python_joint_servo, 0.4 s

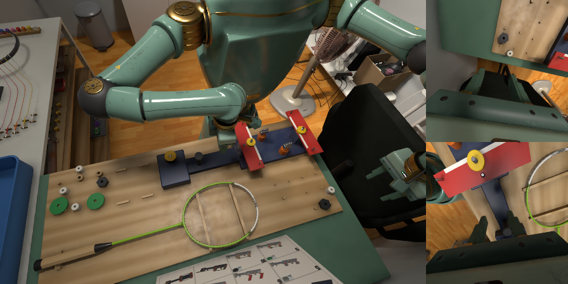R joints 98 55 -93 137 -129 107 -33, 356 -202 144, -1 -1 -100, 99 -16 0, 44. L joints 105 22 -94 62 129 -109 -15, 626 167 192, 0 0 -100, -100 1 0, 53. Torso joints 263. Base. Camera 658 -339 733, -46 16 -87, 28 96 3
right.servo_j([1.704, 0.963, -1.624, 2.395, -2.253, 1.862, -0.569])
right.gripper.move(0.044)
left.servo_j([1.835, 0.382, -1.646, 1.090, 2.260, -1.896, -0.264])
left.gripper.move(0.053)
torso.move(0.263)
base.move(0.000, 0.000, 0.000)

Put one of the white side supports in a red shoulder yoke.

right.servo_j([1.677, 1.399, -1.648, 2.381, -2.250, 1.792, -0.763])
right.gripper.move(0.039)
